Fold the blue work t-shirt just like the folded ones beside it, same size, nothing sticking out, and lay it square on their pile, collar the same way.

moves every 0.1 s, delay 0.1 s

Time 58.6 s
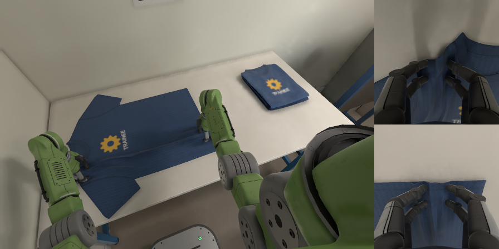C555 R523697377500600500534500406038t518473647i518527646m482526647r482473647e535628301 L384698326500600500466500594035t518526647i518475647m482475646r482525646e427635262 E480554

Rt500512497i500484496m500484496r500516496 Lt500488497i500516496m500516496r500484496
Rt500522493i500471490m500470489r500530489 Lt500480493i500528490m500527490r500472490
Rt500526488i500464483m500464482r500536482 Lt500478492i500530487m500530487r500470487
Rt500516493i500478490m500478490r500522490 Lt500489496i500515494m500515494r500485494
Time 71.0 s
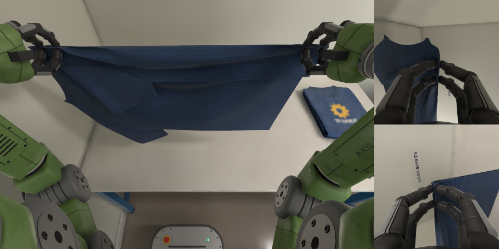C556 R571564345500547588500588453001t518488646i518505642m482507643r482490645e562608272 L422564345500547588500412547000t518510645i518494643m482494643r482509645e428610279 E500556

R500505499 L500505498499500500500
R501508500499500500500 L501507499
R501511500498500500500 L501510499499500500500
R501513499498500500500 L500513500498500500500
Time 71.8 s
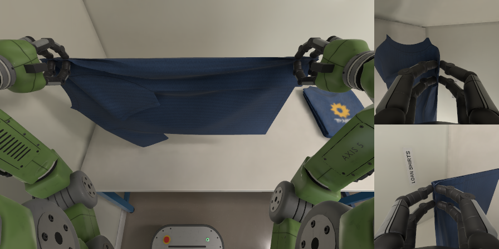C556 R571574347500552585500585448001t518488646i518505642m482507643r482490645e560614270 L422574347500552585500415552000t518510645i518494643m482494643r482509645e432616277 E500556

R500517508496500500500 L500517508496499500500
R501515512495500500500 L500515512495499500500
R501513518494500500500e503501519 L500512518494500500500e503500502
R500512522495500500500 L500511522494500500500e503494510
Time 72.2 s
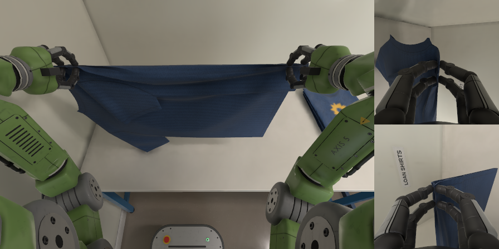C556 R571581352500558581500581442001t518488646i518505642m482507643r482490645e559615271 L422581351500558582500418558000t518510645i518494643m482494643r482509645e434617277 E500556

R500511524495500500500 L501511524495500500500e502496513
R500512522495500500500 L500512522496500501500e501498513
R500514518496500500500 L499514518496500501500e502500510
R500516515496500500500 L499517515496500500500e502502508
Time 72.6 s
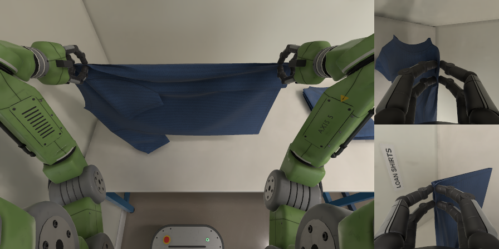C556 R571588362500565576500576435001t518488646i518505643m482507643r482490645e560615278 L422588361500565576500424565000t518510645i518494643m482494643r482509645e435616281 E500556

R500518514496500500500i500473484 L500518513496500500500e502505507
R500520513496500500500 L500520513496500500500
R501521513497500500500 L500520514497500500500
R500521513497500500500 L500521514497500500500
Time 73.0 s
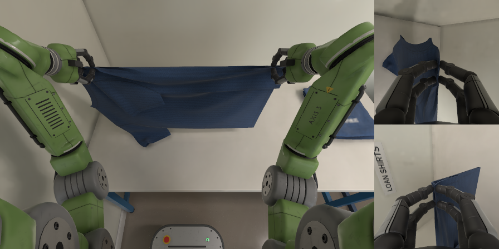C556 R571596369499570572500572430002t518488646i518506643m482507643r482490645e559615282 L422596368500570572500428570000t518510645i518494643m482494643r482509645e436617285 E500556

R500520513497500500500 L500520513497499500500
R500519513497500500500 L500519513497500500500
R500517515497500500500 L500517514497500500500
R500515516497500499500 L500515516497500500500
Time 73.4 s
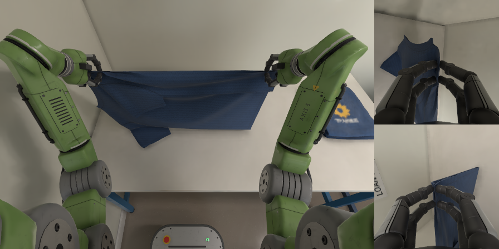C556 R571605375499573568500568427002t518488646i518506643m482507643r482491645e559618284 L422605375500573568500432573000t518510645i518494643m482494643r482509645e436620287 E500556

R500513518497500500500 L500513518497500500500
R500511520497500500500m500472483 L500511520498500501500
R501510522498500500500 L500510521498500501500
R501509522498501500500 L500509522497500500500
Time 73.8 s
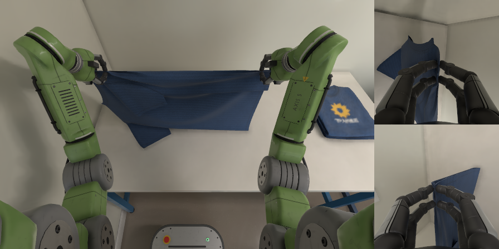C556 R571611384499577564501564423002t518488646i518506643m482507643r482491645e559617289 L422611384500576564500436576000t518510645i518494643m482494643r482509645e437619291 E500556

R500509522498501500500 L500509522
R500509522498500500500 L500509522498499500500
R500510521498500500500 L500510521498499500500
R500510520498500500500 L500510520498500500500
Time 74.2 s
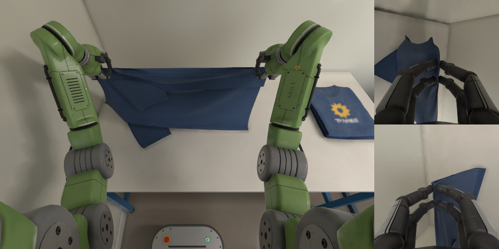C556 R571616394499579561500561421002t518488646i518506643m482507643r482491645e559615296 L422616394500579561500439579000t518510645i518494643m482494643r482509645e436617298 E500556

R500512519498500500500i500472483 L500512519498500500500
R500513518499500500500 L500513519498500500500
R500514518499500499500 L500514518
R500515517498500499500 L500514517499500501500
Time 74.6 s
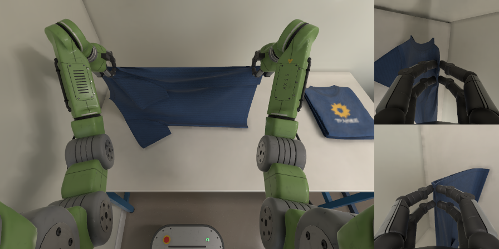C556 R571622403500581558500558419002t518488646i518506643m482507643r482491645e559612302 L422622403500582558500442582000t518510645i518494644m482494643r482509645e436614304 E500556

R500515516498500500500 L500515516498500501500
R501515516499500500500 L500515516498500500500
R501514514499500500500 L500514514499500500500
R500513511499500500500 L500513511499500500500
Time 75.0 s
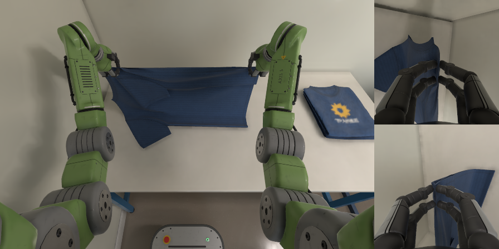C556 R571629411500584555501555416002t518488646i518506643m482507643r482491645e559610307 L422629411500584555500445584000t518510645i518494644m482494644r482509645e436612308 E500556

R500511509 L500511509
R500509507500500500500 L500509507
R500506505499500500500 L499507505500499500500
R500505504 L500505504
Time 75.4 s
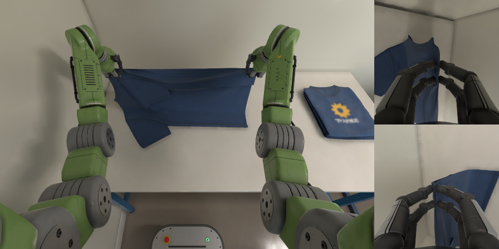C556 R571635416500584554500554416002t518488646i518506643m482507643r482491645e559609310 L422635415500584554500446584000t518510645i518494644m482494644r482509645e436611311 E500556

R500503502 L500503502499500500500
R500502500 L500501500
hold
hold
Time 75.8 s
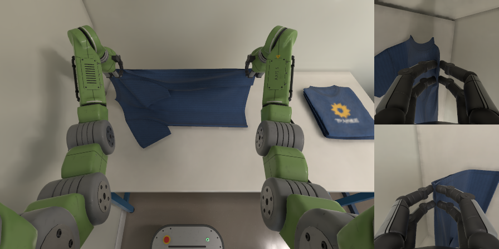C556 R571636417500585553501553415002t518488646i518506643m482507643r482491645e559609311 L422636417500585553500447585000t518510645i518494644m482494644r482509645e436610312 E500556

R501499499
L500499499
hold
hold
hold
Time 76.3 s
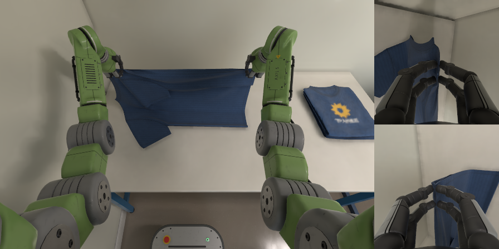C556 R571636417500585553501553415002t518488646i518506643m482507643r482491645e559609311 L422636417500585553500447585000t518510645i518494644m482494644r482509645e436610312 E500556

hold
hold
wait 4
R500499497 L500499497
R500499495 L500499495m500529482
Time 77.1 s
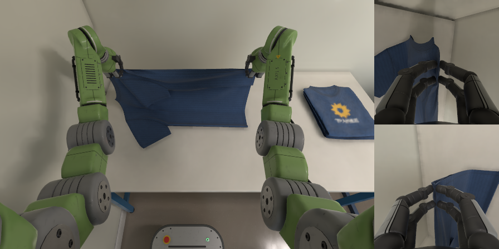C556 R571636417500585553501553415002t518488646i518506643m482507643r482491645e559609311 L422636417500585553500447585000t518510645i518494644m482493644r482509645e436610312 E500556

R500499492499500500500 L500499493
R500499490 L500499491i500529482
R500499488 L500500488499500500500
R500500485499500500500 L500501485
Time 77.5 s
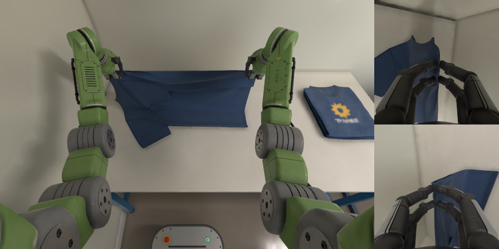C556 R571636414500585553501553415002t518488646i518506643m482507643r482491645e559610310 L422637414500585553500447585000t518510645i518494644m482493644r482509645e436611310 E500556

R501502483 L500501483499500501500
R500503481499500500500 L500503482498500500500
R500503479498500500500 L500505481498500500500
R501504479 L499506481498500500500
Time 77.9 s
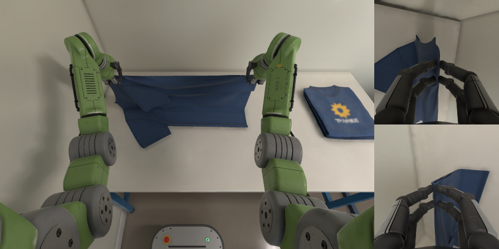C556 R571638406500586551501551414002t518488646i518506643m482507643r482491645e559615303 L421638406500586551500449586000t518510645i518494644m482493644r482509645e437616305 E500556

R501507480498500500500 L500508481498500500500
R500509481497500500500 L501511482498500500500
R500512482 L500514483497500500500
R500515483498500500500 L500516484
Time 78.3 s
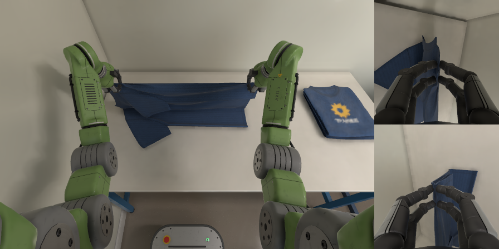C556 R571642398500587549500549413002t518488646i518506643m482507643r482491645e558620298 L421643398500588548500452588000t518510645i518494644m482493644r482509645e438621300 E500556

R500518484497500500500 L500517484498500500500
R501518484 L500517484498500500500
R501517484498500500500 L500516484498500500500
R500516483497500500500 L500515484498500500500
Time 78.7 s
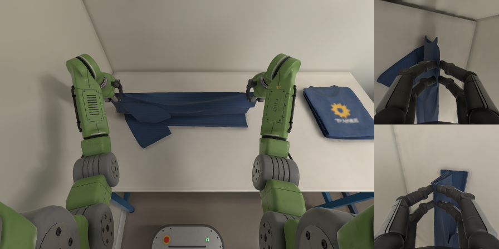C556 R571649392500589547500547411002t518488646i518506643m482507643r482491645e558623293 L422650392500589546500454589000t518510645i518494644m482493644r482509645e438625295 E500556

R500515483 L500515484498500500500
R500515483498500500500 L500515484497500500500
R500515483498500500500 L500515483
R500515484498500500500 L500515483498500500500r500468480
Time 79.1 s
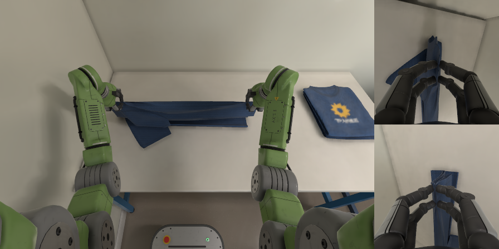C556 R571657384500590543500543410002t518488646i518506643m482507643r482491645e557629286 L422658385500590543500457590000t518510645i518494644m482493644r482509645e439630288 E500556

R500516483497500500500 L500515483498500500500
R500516483 L500514484498500500500
R500516483498500500500 L500515484497500500500
R500515483497500500500 L500515484
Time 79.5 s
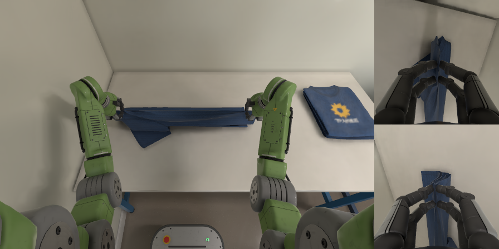C556 R571664378500591541501541409002t518489646i518506643m482507643r482491645e556631281 L422664379500591541500459591000t518510645i518494644m482493644r482509645e440633284 E500556

R500515483 L500515483498500500500
R501515483498500500500 L500515483498500500500
R501514483498500500500 L500514483498500500500
R500514483498500500500r500531481 L500514483498500500500
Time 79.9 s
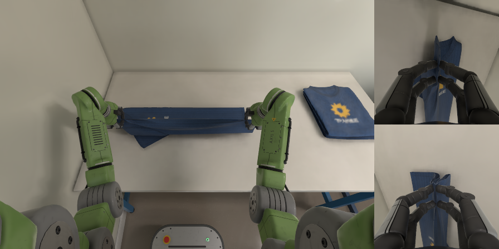C556 R571671371500593538501538407002t518489646i518506643m482507643r482491645e555635275 L422671372500593538500462593000t518510645i518494644m482493644r482509645e441636278 E500556

R500515483498500500500 L500513483498500500500
R500515482498500500500 L500514483498500500500
R500514482498500500500 L500514483498500500500
R500514482497500500500 L500514483498500500500
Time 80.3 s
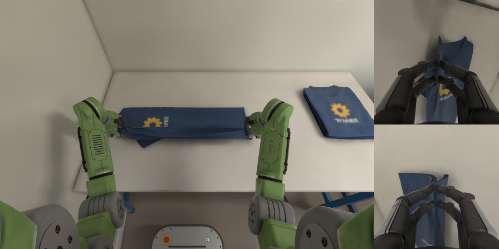C556 R571677363500594535501535406001t518489646i518506643m482507643r482491645e554637269 L422678365500594535500465594000t518510645i518494644m482493644r482509645e443639272 E500556

R500513483 L500512484498500500500
R500512485498500500500 L500511485498500501500
R500510487 L500510486498500501500
R501508488499500500500 L500508489
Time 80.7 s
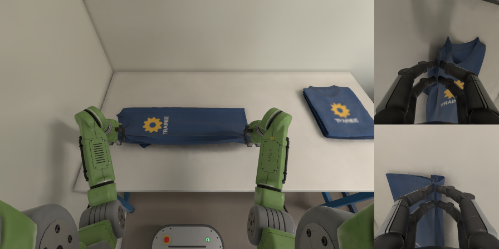C556 R571683357500595532501532405001t518489646i518506644m482507643r482491645e553639264 L422683358500595532500468595000t518510645i518494644m482493644r482509645e444641267 E500556

R501506491 L500507491499500500500
R500505493499500500500 L500505493
R500503495 L500503495
R500502496 L500501496
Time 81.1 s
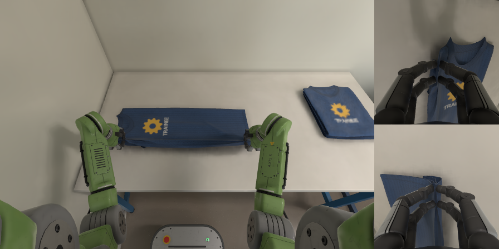C556 R571686353500595531501531405001t518489646i518506644m482507643r482491645e552640260 L422686355500595531500469595000t518510645i518494644m482493644r482509645e445642264 E500556

L500500498
hold
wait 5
R500500498 L500500498
R500500497 L500501497
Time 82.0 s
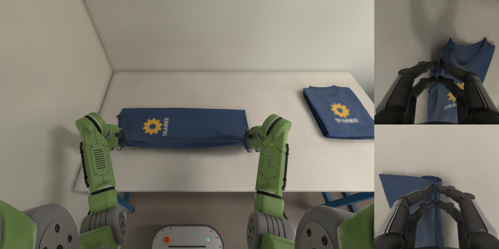C556 R571686353500595531501531405001t518489646i518506644m482507643r482491645e552640260 L422686354500595531500469595000t518510645i518494644m482493644r482509645e445642263 E500556

R500501494501500500500 L500502495501500500500
R500503492 L500502493
R500505491502501500500 L500504491502500500500
R500505491 L500505490
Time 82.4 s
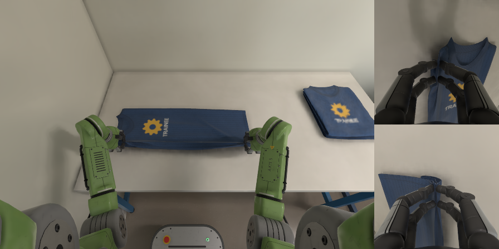C556 R571687350500595532501532405001t518489646i518506644m482507643r482491645e551641256 L422687352500595532500468595000t518510645i518494644m482493644r482509645e446643259 E500556

R500506490502500500500 L500506491502500500500
R501506491 L500507492502500500500
R501508491502500500500 L500508492502500500500
R500507492502500500500 L500507493502500500500
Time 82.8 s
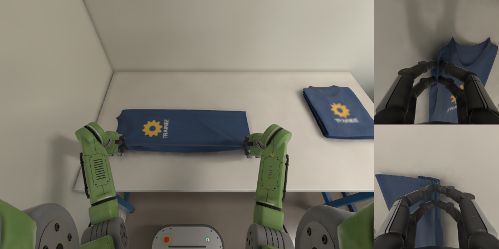C556 R571690347500594534500534406001t518489646i518506644m482507643r482491645e550642252 L422690349500594535500465594000t518510645i518494644m482493644r482509645e447644256 E500556

R500507493502500500500 L500506493
R500506494 L500506494501500500500
R500504496501500500500 L500504496501500500500
R500503497 L500502498501500500500
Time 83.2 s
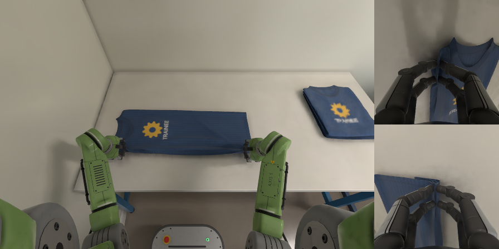C556 R571693345500593537500537407001t518489646i518506643m482507643r482491645e549643248 L422693347500593537500463593000t518510645i518494644m482493644r482509645e448645252 E500556

L500501499
hold
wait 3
R500499498 L500499498
R500499497 L500499497
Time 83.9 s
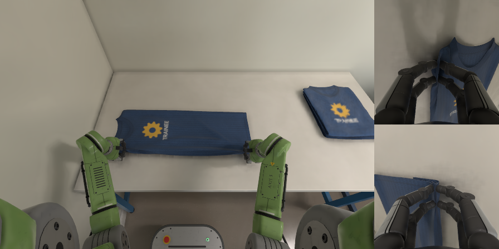C556 R571694344500593537500537407001t518489646i518506643m482507643r482491645e549643247 L422694347500593537500463593000t518510645i518494644m482493644r482509645e449645252 E500556

R500500495499500500500 L500500495499500500500
R500500494 L500500494
R500500493499500500500 L500500493499500500500
R501500493499500500500 L500500493
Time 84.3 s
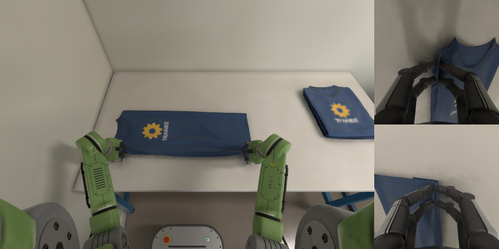C556 R571694342500593536500536407001t518489646i518506643m482507643r482491645e548643246 L422694345500593537500463593000t518510645i518494644m482493644r482509645e449645251 E500556

R501500493499500500500 L500500493498500500500
R500500493498500500500 L500500493
R500500495 L500501495
R500500497 L500500496
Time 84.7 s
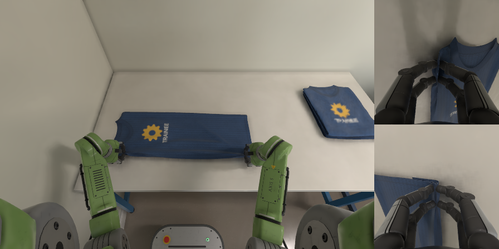C556 R571694340500594535500535406001t518489646i518506643m482507643r482491645e548642245 L422694342500594535500465594000t518510645i518494644m482493644r482509645e449645249 E500556

R500500498
hold
hold
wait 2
R500499498499500500500 L500500499499500500500
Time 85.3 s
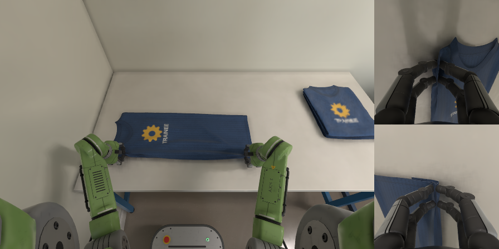C556 R571695339500594534500534406001t518489646i518506643m482507643r482491645e548642244 L422695342500594535500465594000t518510645i518494644m482493644r482509645e450645249 E500556

Rt500522488i500475485m500474485r500528483 L500500498498500500500t500480489i500527484m500527484r500470482
R500499498497500500500t500519491i500479489m500478489r500524487 L500499497497500500500t500484492i500523488m500522488r500474486
R500499497496500500500t500517491i500481490m500480490r500522488 L500499497496500500500t500485492i500521489m500520489r500476487
R500499496496500500500t500513494i500487494m500486494r500516492 L500499497496500500500t500489495i500514493m500514493r500483491
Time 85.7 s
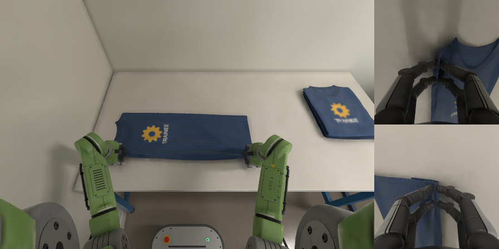C556 R571694338500595530500530405002t518488646i518506644m482507644r482491645e548642246 L422695341500595530500470595001t518510645i518494644m482493644r482509645e449644250 E500556

R500499496496500500500t500504498i500499499m500498499r500504498 L500499496496500500500t500498499i500501499m500502499r500496498
R500499496495500500500t500495500i500510502m500508502r500493501 L499499496495500500500t500506501i500491502m500491502r500507501
R500499496495500500500t500496501i500509503m500508503r500494502 L500499496495500500500t500506502i500491503m500491503
R501499497496500500500t500491501i500513503m500513503r500489502 L500499496495500500500t500510502i500486503m500486503r500512502
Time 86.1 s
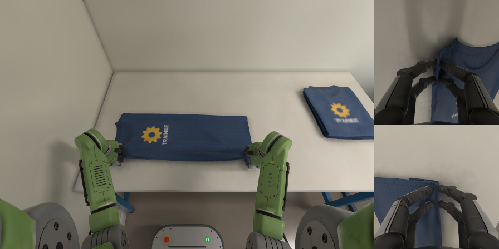C556 R571694337500597525500525403009t518486646i518511645m482511645r482488645e549642248 L421694340500597525500475597008t518513646i518489645m482489645r482511645e448644252 E500556

R500499497496500500500t500496500i500506501m500506501r500494501 L500498497496500500500t500504501i500494501m500494501r500506501
R500499496495500500500t500494500i500507500m500507500r500493500 L500499497496500500500t500506500i500493500m500493500r500507501
R500499496495500500500t500499500i500501500m500501500r500498500 L500500496495500500500t500501500i500499500m500499500r500502500
R500499497496500500500t500494500i500506500m500505500r500495500 L501499496495500500500t500506500i500494500m500494500r500506500
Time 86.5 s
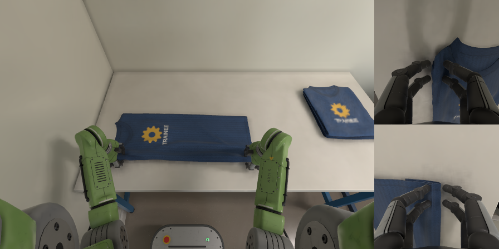C556 R571694335500598517500517402026t518479647i518521647m482521647r482479647e550641251 L421694338500599517500483599026t518521647i518479647m482479647r482521647e447643255 E500556

R500500496496500500500t500498500i500502500m500502500r500498500 L501499497496500500500t500502500i500498500m500498500r500502500
R500499496495500500500t500494500i500506500m500506500r500494500 L500499497496500500500t500506500i500493500m500494500r500506500
R500499497495500500500t500498500i500502500m500502500r500498500 L500499497496500500500t500501500i500498500m500498500r500502500
R500499498497500500500t500495500i500505500m500505500r500495500 L500499497497500500500t500504500i500495500m500495500r500505500
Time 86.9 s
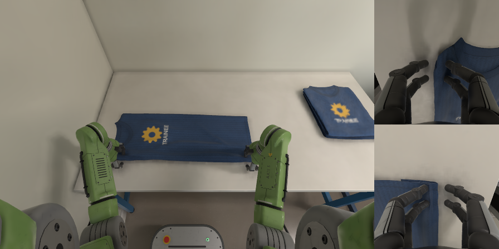C556 R571694334500599511500511401035t518474647i518525647m482525647r482475647e550640253 L422694337500599512500488599035t518526647i518475647m482475647r482525647e447642257 E500556

R500499498498500500500 L500499498498500500500
hold
hold
hold
R500498499 L500498499t500501500r500501500
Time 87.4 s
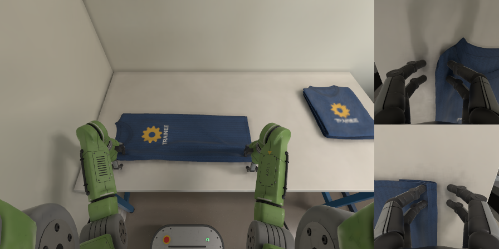C556 R571694333500600509500509400042t518471647i518529647m482529647r482471647e551640254 L422694336500600509500491600041t518528647i518471647m482471647r482529647e446642258 E500556

R500496499t500499500i500502500m500502500r500498500 L500496499t500502500i500498500m500498500r500502500
R500491499 L500493499
R499487500t500498500i500502500m500502500 L500490500
R498485501t500497500i500503500m500503500r500497500 L501487500t500502500i500498500m500498500r500502500
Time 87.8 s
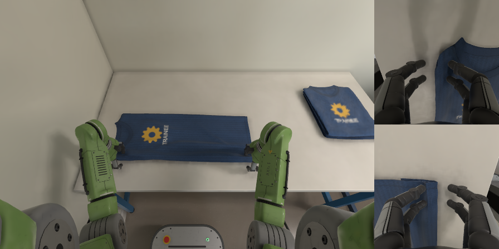C556 R571690334500600509500509400045t518470647i518531647m482530647r482469647e551639254 L422691336500600509500491600044t518530647i518470647m482470647r482530647e446641258 E500556

R497484501i500502500r500498500 L503485500
R494485503500499500500t500497500i500503500m500503500r500497500 L504485500499499500500t500503500i500497500m500497500r500503500
R491486505499497500500 L506486500499498500500i500498500m500498500
R486487509498495500500t500498500i500503500m500502500r500497500 L511487500499496500500t500503500i500497500m500497500r500503500
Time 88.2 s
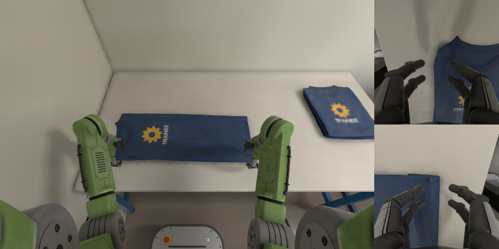C556 R568684335500600508502508400051t518466647i518533647m482533647r482467647e551637256 L423685337500600508498492600049t518533647i518467647m482467647r482533647e446640260 E500556

R481487514498492500500t500498500m500502500 L516487500498494500500
R477488517498490500500i500502500m500503500r500498500 L521488500497491499500t500502500i500497500m500497500r500503500
R474489519497489500500t500498500i500502500r500498500 L524489500497489499500
R472491520497487500500t500498500i500502500m500502500r500498500 L526490501497488499500t500502500i500498500m500498500r500503500
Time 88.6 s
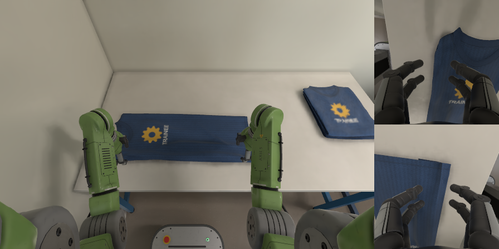C556 R560680341500600505514505401055t518465647i518535647m482535647r482465647e551635262 L431681337500600505488495599054t518535647i518465647m482465647r482535647e447638260 E500556

R471492521498486500500t500498500i500502500m500502500r500497500 L528491500497487499500i500498500m500498500
R470494521498487500500t500498500i500502500m500502500 L529492500497487499500t500503500i500498500m500498500r500502500
R471495521498487500500t500498500i500502500m500503500r500498500 L529494499498487499500i500498500m500498500r500502500
R473496520499488500500i500502500 L527497500498487499500i500498500m500498500r500502500
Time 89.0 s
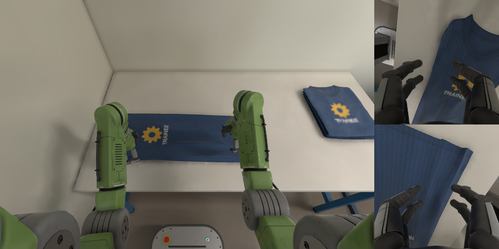C556 R547677351500600500534500406059t518462647i518537647m482537647r482462647e549631273 L443677337499600501469499595058t518537647i518463647m482463647r482537647e449637262 E500556

R474497518500489500500 L526498500499488499500
R474499517501489500500 L525499500500489499500
R475500517501489501500 L524500499500489500500e504498502
R476499517501489501500 L524499499500489500500e504496502
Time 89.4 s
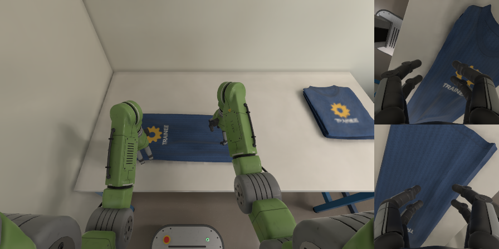C556 R535677359501600499550499413061t518461647i518539647m482539647r482462647e545627283 L454677337500600500452500588060t518538647i518462647m482462647r482539647e451637263 E500556

R476499517501490501500 L525499500500489499500e505499503
R475500517501490501500 L525500500500489499500
R475499518501490500500 L525500500500489499500
R476499516501490500500 L524500500500490499500
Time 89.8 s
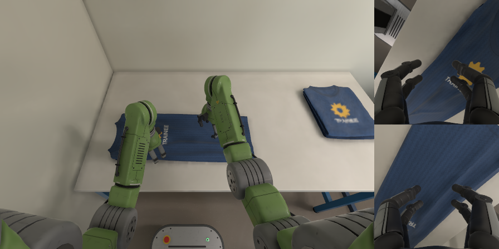C556 R524677367500600499563499422061t518461647i518539647m482539647r482462647e540624291 L465677337500600500437500578061t518538647i518462647m482462647r482539647e453637264 E500556

R478500515501490500500 L521501500500491500500
R481501513501492501500 L519501500500492500500
R484500510501493501500 L517501499500493499500
R487500508501494500500 L513500499500494499500
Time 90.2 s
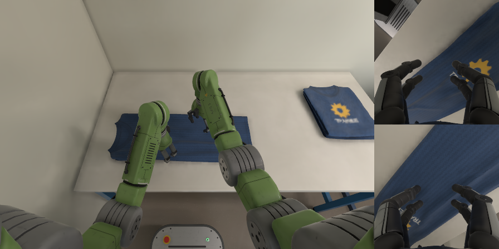C556 R515677374500600499573499432061t518461647i518539647m482539647r482462647e535620299 L475677338499600500427500569061t518538647i518462647m482462647r482539647e455638266 E500556

R490500506501496500500 L510500499500495500500
R494500504500498501500 L507500500
R496500502500498501500 L504500499500499500500
L502500499
